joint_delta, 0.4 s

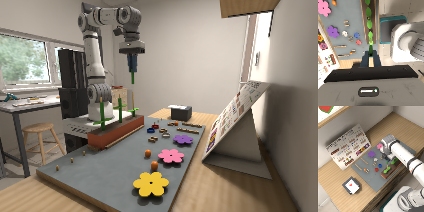R joints 15 -15 117 0 78 -104, 353 -75 301, 1 1 -100, -100 2 0, 11. Torso joints 397. Camera 748 -665 281, -39 90 -21, 91 40 2

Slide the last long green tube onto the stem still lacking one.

R498507539493456504495
